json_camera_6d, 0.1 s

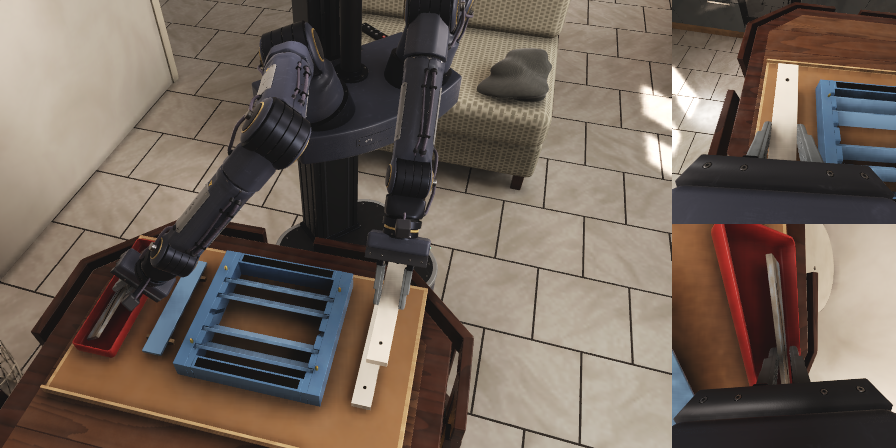R -446 137 1172, -67 36 65, -70 -59 -40, 16. L 98 139 1020, -14 98 12, -97 -16 17, 35. Base. Camera 1749, -2 -67 -74
{"right": {"position": [-0.446, 0.137, 1.172], "rotation": [-0.245, 0.722, -0.647, -0.701, -0.594, -0.396], "gripper": 0.016}, "left": {"position": [0.098, 0.139, 1.020], "rotation": [-0.189, 0.097, -0.977, -0.971, -0.163, 0.172], "gripper": 0.035}, "base": [0.000, 0.000, 0.000]}

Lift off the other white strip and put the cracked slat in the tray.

{"right": {"position": [-0.441, 0.134, 1.167], "rotation": [-0.245, 0.721, -0.648, -0.701, -0.594, -0.396], "gripper": 0.021}, "left": {"position": [0.098, 0.139, 1.020], "rotation": [-0.189, 0.096, -0.977, -0.971, -0.163, 0.172], "gripper": 0.025}, "base": [0.000, 0.000, 0.000]}
